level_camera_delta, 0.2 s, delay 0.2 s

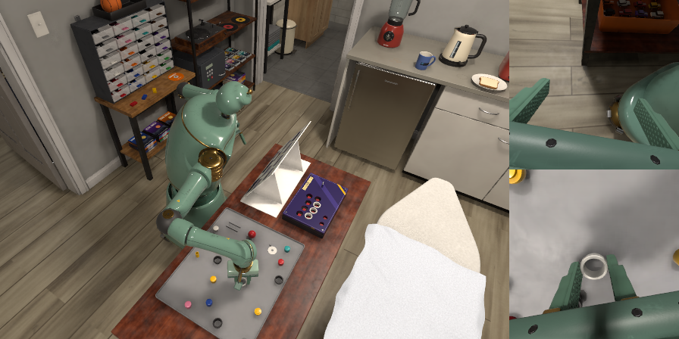R -12 1187 578, -1 100 -1, -100 -1 -7, 33. L -69 1372 1570, 45 77 -45, -71 0 -70, 110. Base. Camera 1930, 2 71 71, 100 -3 0

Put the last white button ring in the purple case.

R500491500500500500467 L500500500 B500500500
